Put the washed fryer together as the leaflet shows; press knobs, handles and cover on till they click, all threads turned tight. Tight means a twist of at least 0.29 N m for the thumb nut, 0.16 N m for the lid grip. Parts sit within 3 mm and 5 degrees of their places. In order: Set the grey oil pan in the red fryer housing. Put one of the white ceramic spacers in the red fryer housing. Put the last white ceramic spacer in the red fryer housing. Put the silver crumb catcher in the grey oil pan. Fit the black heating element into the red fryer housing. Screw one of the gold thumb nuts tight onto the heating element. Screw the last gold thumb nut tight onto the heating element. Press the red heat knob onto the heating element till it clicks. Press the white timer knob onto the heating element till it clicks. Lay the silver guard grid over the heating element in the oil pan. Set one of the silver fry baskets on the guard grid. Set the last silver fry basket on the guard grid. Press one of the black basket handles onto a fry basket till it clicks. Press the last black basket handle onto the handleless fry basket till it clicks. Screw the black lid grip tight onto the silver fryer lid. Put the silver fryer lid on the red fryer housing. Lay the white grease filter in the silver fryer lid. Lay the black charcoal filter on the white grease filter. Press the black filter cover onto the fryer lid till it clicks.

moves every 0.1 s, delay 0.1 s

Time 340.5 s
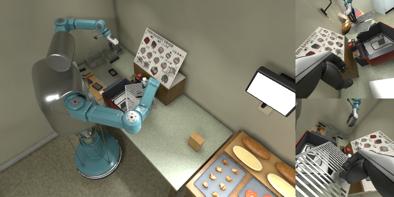C552 R495757473495600502475497597000t515540623i521552624m503551624e481709381 L435749573500600500408500539030t515475624i521431625m504431625e342700585

R459500536500479502500e507502540
R459506536500479503500e505506543
R460514535500480503500e502511544
R462520532500481502500e499514543
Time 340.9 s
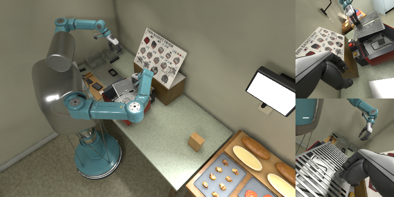C552 R477759488492600500446496584000t515540623i521552624m503551624e484710397 L435749573500600500408500539030t515475624i521431625m504431625e342700585

R469526526500484502500
R476531520500488501500
R486530512500493501500
R494526505
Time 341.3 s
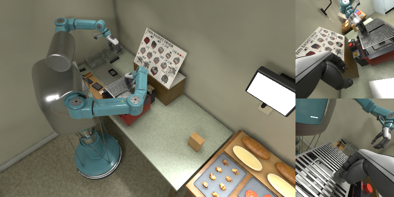C552 R465771499490599498430494571000t515540623i521552624m503551624e483717414 L435749573500600500408500539030t515475624i521431625m504431625e342700585

R499518501
R500511500500500500500
R501505500
hold
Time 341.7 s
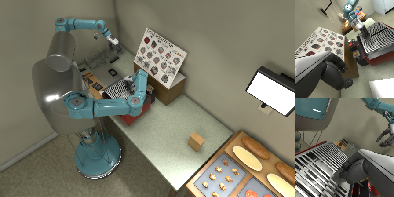C552 R464778499490599498429494570000t515540623i521552624m503551624e482722416 L435749573500600500408500539030t515475624i521431625m504431625e342700585

hold
hold
hold
hold
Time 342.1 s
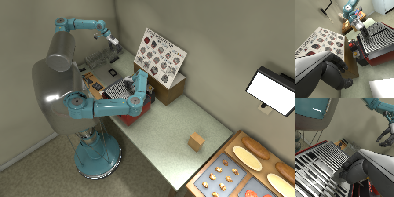C552 R464778499490599498429494570000t515540623i521552624m503551624e482723416 L435749573500600500408500539030t515475624i521431625m504431625e342700585

R499498500
hold
hold
hold
R500499500500499500500
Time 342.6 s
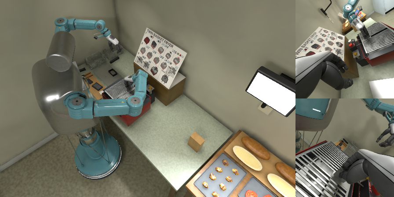C552 R464778499490599498429494570000t515540623i521552624m503551624e482722416 L435749573500600500408500539030t515475624i521431625m504431625e342700585

R500499500500498501500
R499499500499497502500
R499499499499496502500
R500499499500497501500
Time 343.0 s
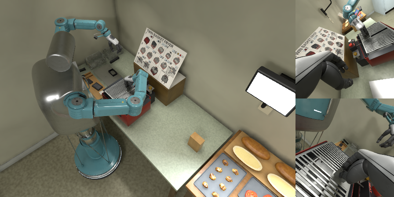C552 R464778499489599497427494568000t515540623i521552624m503551624e482723417 L435749573500600500408500539030t515475624i521431625m504431625e342700585

hold
hold
Rt508544470i497471482m502481487
hold
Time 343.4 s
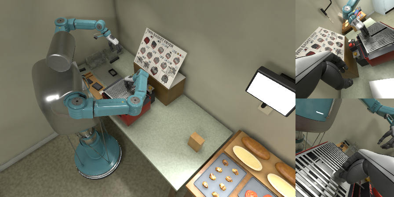C552 R464778499488599497426493566000t515540623i521552624m503551624e481723417 L435749573500600500408500539030t515475624i521431625m504431625e342700585

R500506500e500500502
R500517500e498505503
R500527500
R500534500
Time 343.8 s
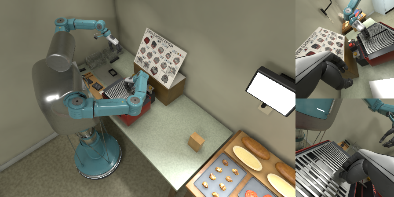C552 R464783499488599497426493566000t515540623i521552625m504551624e481724418 L435749573501600500408500539030t515475624i521431625m504431625e342700585

R500537500
R500538500
R500534500
R499527500e494512506
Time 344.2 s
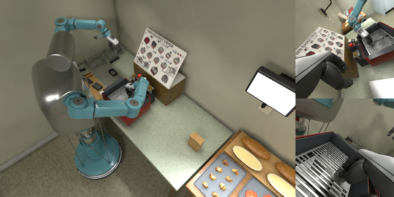C552 R464799499488599497426493566000t515540623i521552625m504551624e478733420 L435749573500600500408500539030t515475624i521431625m504431625e342700585

R500518500
R500512501
R500507500
R500502500
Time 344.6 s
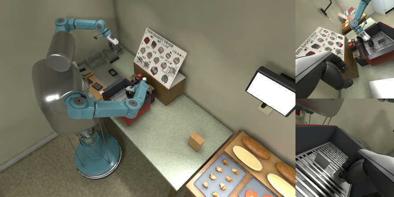C552 R464807499488599497426493566000t515540623i521552625m504551624e476737422 L435749573500600500408500539030t515475624i521431625m504431625e342700585

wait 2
R500501500t503525488i498484492m501490494
Rt499500500i500499500m500499500
Rt500499500i499501500m499501500
Rt499499500i498502500m499501500
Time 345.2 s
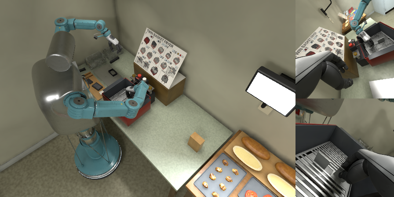C552 R464807499488599497426493567000t516539623i524553625m506552624e476738422 L435749573500600500408500539030t515475624i521431625m504431625e342700585

Rt500499499i499502499m500502499
Rt500498500i500502500m500503500
Rt500493500i500509500m500510500
Ri500508501m499509501
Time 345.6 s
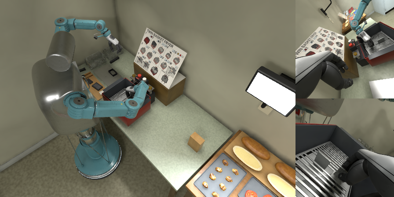C552 R464807499488599497426493566004t516536623i522555625m505554624e475738422 L435749573500600500408500539030t515475624i521431625m504431625e342700585

Rt500495501
hold
R500499500t500500501
R500496500
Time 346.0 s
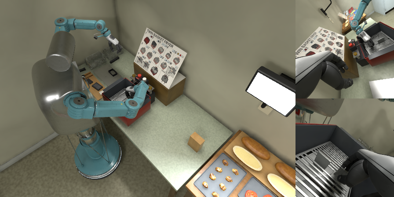C552 R464807499488599497426493566018t515530624i522563625m504563625e475738422 L435749573500600500408500539030t515475624i521431625m504431625e342700585

R500489500
R500481500
R501471500
R500463500e510478494
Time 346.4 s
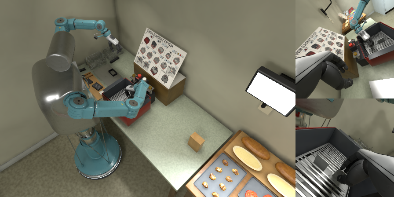C552 R464802499488599497426493566018t516530625i522563625m504563625e477736421 L435749573500600500408500539030t515475624i521431625m504431625e342700585

R500458500
R500457500
R500466500
R500484499
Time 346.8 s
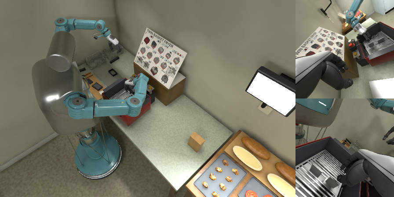C552 R464786499488599497426493566018t516530625i522563625m504563625e480726418 L435749573500600500408500539030t515475624i521431625m504431625e342700585

hold
hold
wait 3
R500501501
hold
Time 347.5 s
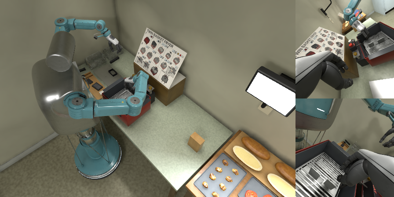C552 R464781499488599497426493566018t516530625i522563625m504563625e481725418 L435749573500600500408500539030t515475624i521431625m504431625e342700585

hold
hold
R503494494500503500500 L494502504500501501500
R508486486500506499500 L487505510501503502500
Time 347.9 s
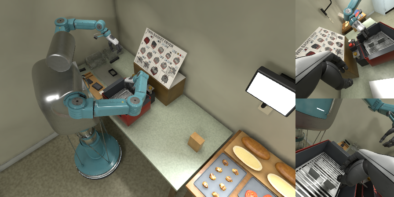C552 R464782499488599497426493567018t516530625i522563625m504563625e481725418 L435749573500600500408500540030t515475624i521431625m504431625e342700585

R516477475500511498500e508482463 L477510518501505503500
R521471465500515498500e507478452 L470516523502507503500
R524471459500518499500e503478444 L466522526502508504500
R526474457500519499500e498481443 L466526526502508504500
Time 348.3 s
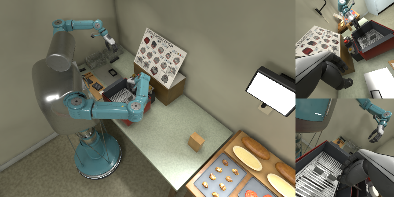C552 R471771487490600499439495579018t516530625i522563625m504563625e484718404 L424755581497600502412496547030t515475624i521431625m504431625e337703584

R527477456500520498500e493483445 L467528526502507505500
R528478455500520498500e488486446 L467529526503507505500
R528479455499520498500e485486451 L467529525503507504500
R527480455499520498500e482488454 L467530524503507504500
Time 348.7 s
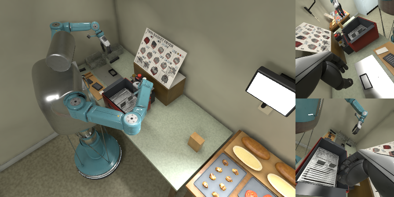C552 R483761468494600502465496593018t516530625i522563625m504563625e481711380 L410766592491599506418489556030t515475624i521431625m504431625e331707582

R527479455499520498500e480489459 L467530525503507504500
R528479455498520498500 L467530526503507504500
R529481454498520498500 L467530525503507503500
R529485454498520498500 L468531524503507503500
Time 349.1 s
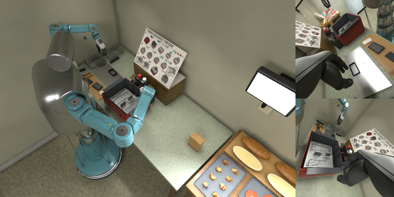C552 R495753449497600502494498600018t516530625i522563625m504563625e472706361 L396779603487599511425483564030t515475624i521431625m504431625e328709581

R529490454498521498500 L470532524504507503500
R527496457498520498500 L471534523504507503500
R517499472499512499500 L472536521503507503500
L476534519503506503500
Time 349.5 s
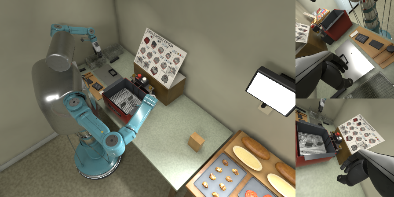C552 R506749430500600500522500597018t516530625i522563625m504563625e462706349 L383793613484597517432477570030t515475624i521431625m504431625e329710582

L485522512
R500501501 L495508505
hold
hold
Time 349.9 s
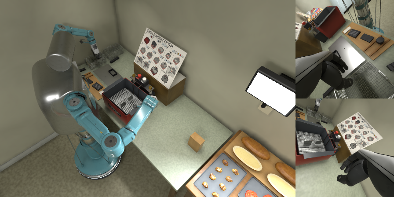C552 R507749430500600500523500597018t516530625i522563625m504563625e461706348 L377801618483597519436474572030t515475624i521431625m504431625e334711583

hold
L500500500
L500503500
L500508499e504505501
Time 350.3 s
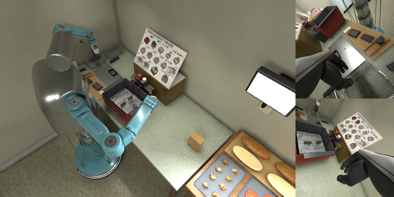C552 R507749430500600500523500597018t516530625i522563625m504563625e461706348 L377801618483597519436474572030t515475624i521431625m504431625e334711583

L500516499e506508501
L500524499
L501527499
L500524500
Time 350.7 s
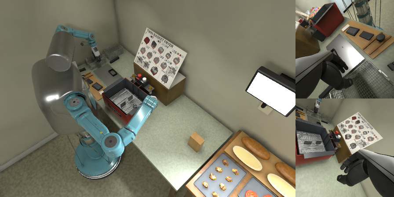C552 R506749430500600500523500597018t516530625i522563625m504563625e461706348 L377809617483597519436474572030t515475624i521431625m504431625e337714583

L499517500
L500508500
hold
hold
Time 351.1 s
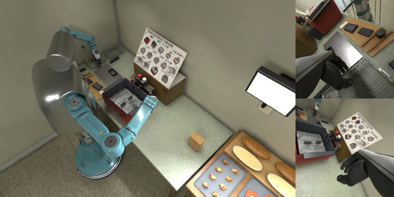C552 R507749430500600500523500597018t516530625i522563625m504563625e461706348 L377815617483597519436474572030t515475624i521431625m504431625e341717584

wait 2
Lt500497500i500502500m500503500
Lt500495500i500504500m500505500
Lm500505500
Lt500496500i500504500m500505500
Lt500496500i500504500m500505500
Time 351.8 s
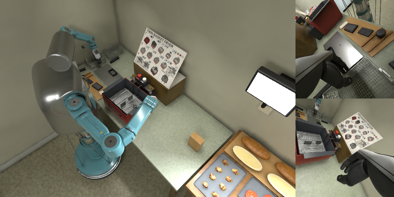C552 R507749430500600500523500597018t516530625i522563625m504563625e461706348 L377815617483597519436474572021t515471624i521434625m504435625e341717584

Li500504500m500505500
Lt500496500i500504500m500506500
Lt500496500i500504500m500506500
Lt500496500i500504500m500506500
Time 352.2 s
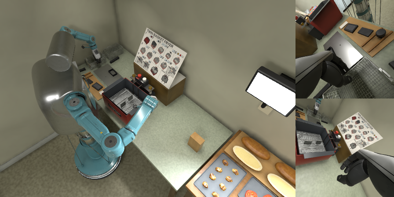C552 R507749430500600500523500597018t516530625i522563625m504563625e461706348 L377815617483597519436474572011t515467624i521439625m504442626e341717584

Lt500496500i500505500m500506500
Lt500496500i500505500m500505499
Lt500496500i500505500m500500499
Lt500501500i500505500
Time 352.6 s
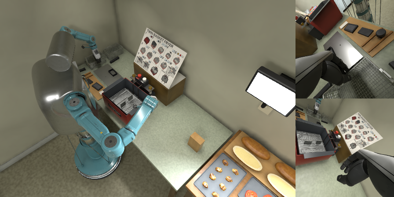C552 R507749430500600500523500597018t516530625i522563625m504563625e461706348 L377815617483597519436474572003t515463625i521444625m504447626e341717584

Lt501491497i499505498m500505498
Lt503472487i498517491m501512495
Lt507456473i498527483m501517491
Lt508453467i498529481m501518489
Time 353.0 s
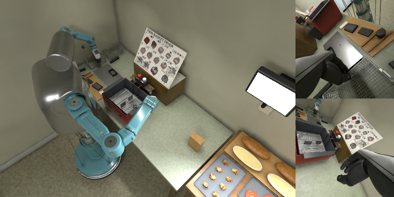C552 R507749430500600500523500597018t516530625i522563625m504563625e461706348 L377815617483597519436474572000t515461624i520449624m504448625e341717584

L500498500
L500495500
L500488500m500518489
L500481500t507454468
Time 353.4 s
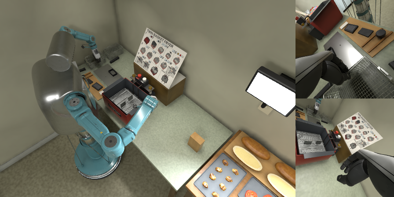C552 R507749430500600500523500597018t516530625i522563625m504563625e461706348 L377813617483597519436474572000t516460623i521449624m505448625e340717584

L500476500
L500474500
L500482500
hold
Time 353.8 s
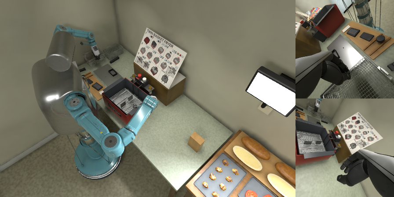C552 R507749430500600500523500597018t516530625i522563625m504563625e461706348 L377804617483597519436474572000t515460623i521449624m505448625e335713583

hold
hold
hold
L502497497
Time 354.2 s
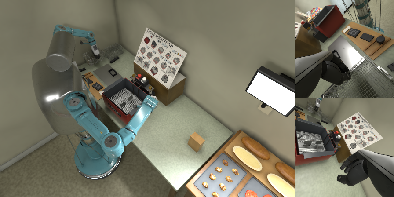C552 R507749430500600500523500597018t516530625i522563625m504563625e461706348 L377803617483597519436474572000t515460623i521449624m505448625e334713583

L504495493
L508491487
L512487481
L517482473
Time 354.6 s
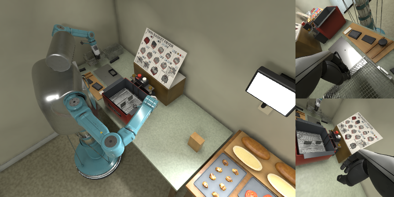C552 R507749430500600500523500597018t516530625i522563625m504563625e461706348 L380801613483597519436474572000t515460623i521449624m505448625e332712582

L520479466
L523476461
L525476457
L527477455499500500500
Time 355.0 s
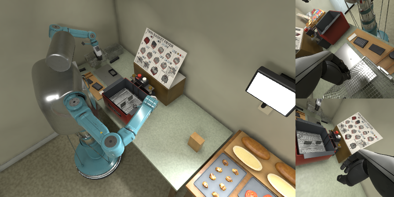C552 R506749430500600500523500597018t516530625i522563625m504563625e461706348 L388792598483597520436474572000t515460623i521449624m505448625e326711580

L528479454499499499500
L528481453i498527482m501519488
L527481453
L527481453
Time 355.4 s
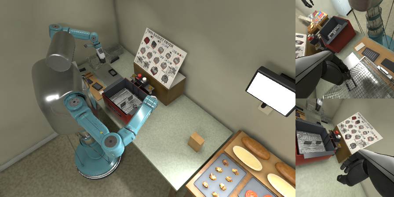C552 R507749430500600500523500597018t516530625i522563625m504563625e461706348 L400783579484597519435475572000t515460623i521449624m504449625e327710581

L528481454
L528482454
L528482453499499499500e531493509
L528481453e537492507
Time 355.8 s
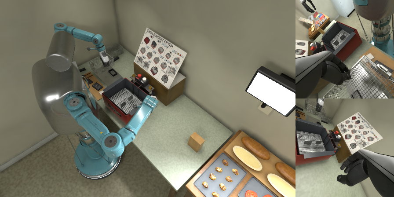C552 R507749430500600500523500597018t516530625i522563625m504563625e461706348 L412776559484597519435475572000t515460623i521449624m504449625e336709584

L527481454e540493506
L527482453e545492504
L528483453e550489501
Re500498500 L529485452500499499500e553489497
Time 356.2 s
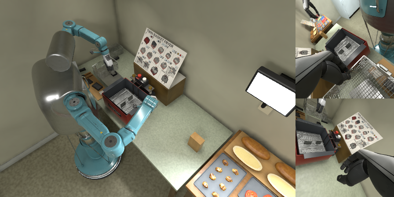C552 R507749430500600500523500597018t516530625i522563625m504563625e461706348 L424768539485597518434476572000t515460623i521449624m504449625e354706586

L528488452e554491492
L528489451e557491486
L529492451e556490482
L529494451499500499500e554493477
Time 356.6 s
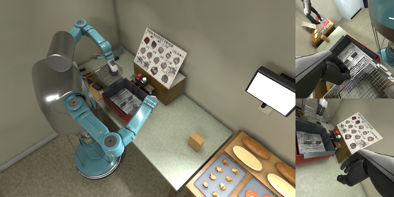C552 R506749430500600500523500597018t516530625i522563625m504563625e461706348 L435763518485597518434477571000t515460623i521449624m504449625e377702582

L528496451e550495474
L524499453e546497471
L520502458500499499500e539499471
L514513472t506455469i498527484e526506480
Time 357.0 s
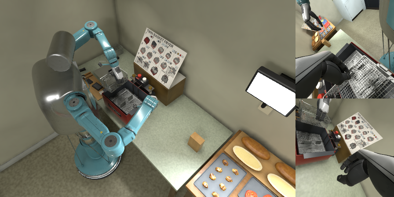C552 R507749430500600500523500597018t516530625i522563625m504563625e461705348 L447762498486598517433478571000t516460623i521449624m504449625e400699571

L511519486
L507517496
L504511499
L501506500
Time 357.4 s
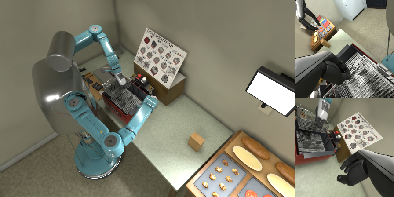C552 R507749430500600500523500597018t516530625i522563625m504563625e461706348 L451769492486598517433478571000t515460623i521448624m504449625e408703564

hold
hold
hold
L500499501500501501500
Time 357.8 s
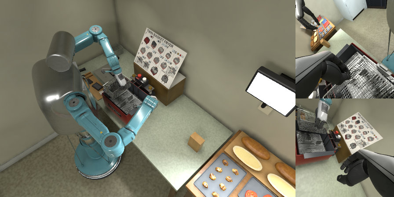C552 R507749430500600500523500597018t516530625i522563625m504563625e461706348 L451770492487598517433478571000t515460623i521448624m504449625e408704564

L500499501500502501500
L501499500500503501500
L501499500500503502500
hold
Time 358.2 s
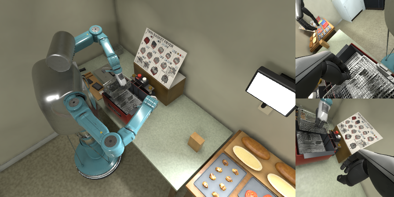C552 R507749430500600500523500597018t516530625i522563625m504563625e461706348 L451770492486598517435478573000t515460623i521448624m504449625e408704564

L500499500500501501500
hold
Lm502519487
hold
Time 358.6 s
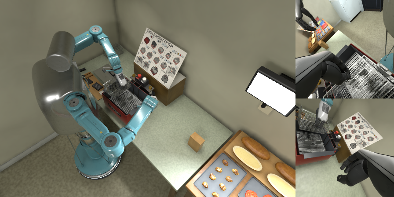C552 R507749430500600500523500597018t516530625i522563625m504563625e461706348 L451770492485597517436478574000t515460623i521448624m504449625e408704564

hold
L499502499501500501500
L499511499
L500522500
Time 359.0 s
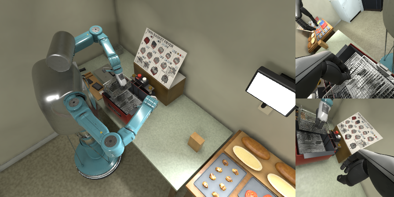C552 R507749430500600500523500597018t516530625i522563625m504563625e461706348 L451771492485597517437477574000t515460623i521449624m504449624e408704564

L500530500
L500534500
L500536500e502518497
L500535500500500500500e502518496
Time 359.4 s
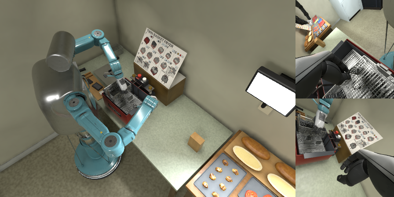C552 R507749430500600500523500597018t516530625i522563625m504563625e461706348 L451784492484597517437477574000t515460623i521449624m504449624e409712563

L500529500e501516496
L500521500e501512497
L500510499
L500503499
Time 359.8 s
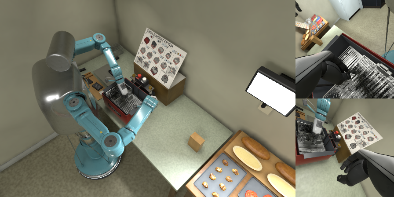C552 R507749430500600500523500597018t516530625i522563625m504563625e461705348 L451795492484597517437477574000t515460623i521449624m504449624e410718561

hold
hold
L500499500499500500500
hold
